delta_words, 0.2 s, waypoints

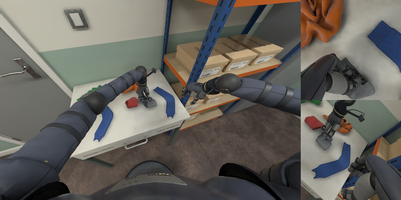R 213 444 353, 0 100 0, -50 0 87, 44, tips 15 17 124, 21 76 125, 4 76 125, -13 77 122, -27 79 109. L -14 576 458, 40 75 -53, 46 -66 -59, 2, tips 15 -36 126, 22 -52 126, 4 -53 125, -13 -48 122, -28 -49 109. Base. Head -5 52. Camera 1407, 0 79 62, 100 0 0

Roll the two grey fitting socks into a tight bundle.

R right 0 open 1t500500500i500500500m500501499r500501500l500500500 L right 3 up 7 near 3 tipnear 1 tipright 1 close 2t502480492i498502499m500498499r500489501l498492501 B500500500 E500500
